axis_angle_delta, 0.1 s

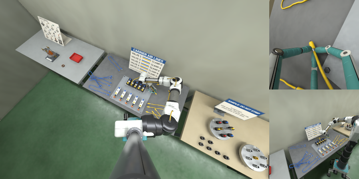R 420 -282 19, -43 -53 -73, 46 57 -68, 6, tips 0 -13 200, 6 6 200, -6 4 200. Base. Head -2 69. Camera 33 -9 1142, 36 -1 -93, -4 -100 0

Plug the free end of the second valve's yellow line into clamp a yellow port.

position: 0.0 0.0 0.9; gripper: 1.2; thumb: 0.0 1.6 -0.7; index: -2.2 -1.5 -1.1; middle: 2.2 -1.3 -1.1
base: 0.0 0.0 0.0
